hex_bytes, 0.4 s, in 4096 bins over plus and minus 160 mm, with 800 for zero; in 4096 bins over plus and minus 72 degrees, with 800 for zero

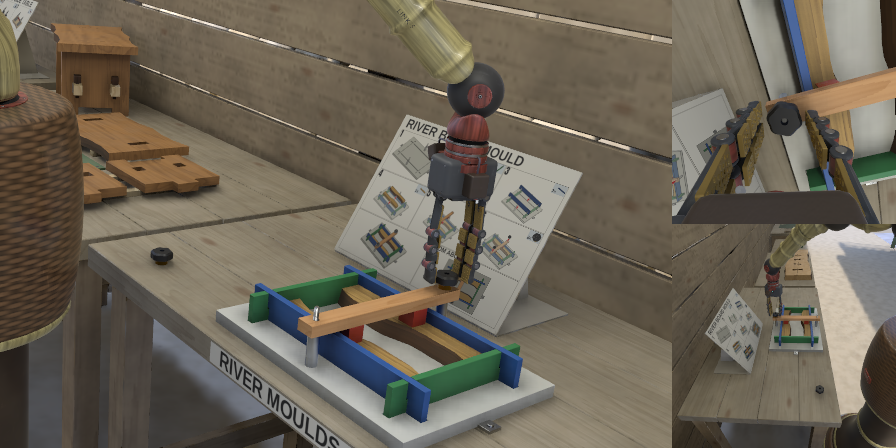R 226 501 1316, 0 100 0, -90 0 -44, 48. Base. Camera 1464, 3 32 95, 99 -10 0

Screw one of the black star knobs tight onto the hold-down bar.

8007FC7F98008042BAA2B800800800
